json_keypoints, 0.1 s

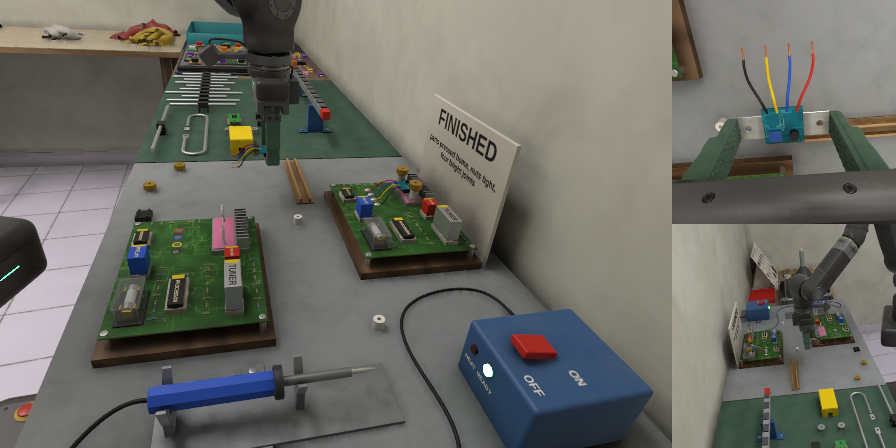R 441 337 99, 0 0 -100, -34 94 0, 75. Base. Camera 613 -329 361, -7 86 -51, 99 12 7
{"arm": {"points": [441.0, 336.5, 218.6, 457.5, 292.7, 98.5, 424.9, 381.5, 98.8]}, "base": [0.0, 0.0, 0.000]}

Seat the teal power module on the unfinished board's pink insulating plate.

{"arm": {"points": [434.8, 279.7, 223.9, 449.4, 239.8, 104.0, 420.3, 319.3, 103.9]}, "base": [0.1, -0.2, 0.000]}
